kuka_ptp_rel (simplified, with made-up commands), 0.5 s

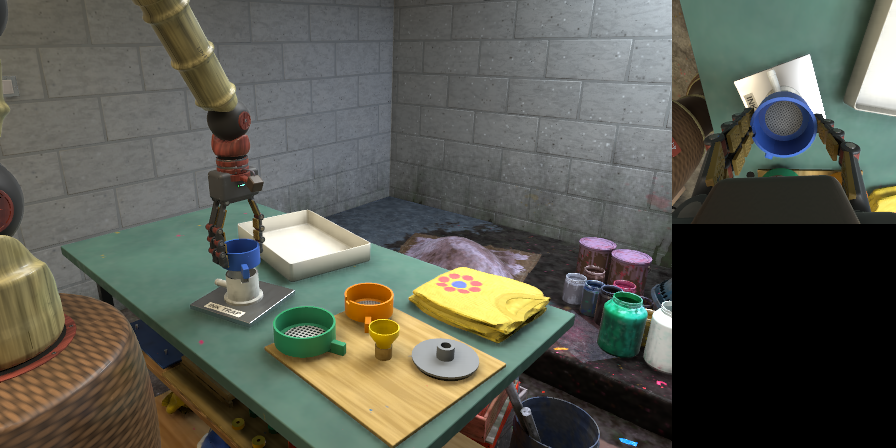R joints -2 10 34 102 0 34 -73, 522 23 121, 0 0 -100, 97 -26 0, 82. Torso joints 255. Camera -223 -665 539, 81 48 -34, 51 -86 -1

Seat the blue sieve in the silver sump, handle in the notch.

PTP_REL {A1 0.19, A2 0.18, A3 0.15, A4 -0.03, A5 0.00, A6 -0.30, A7 -0.19}
GRIP(76.9)
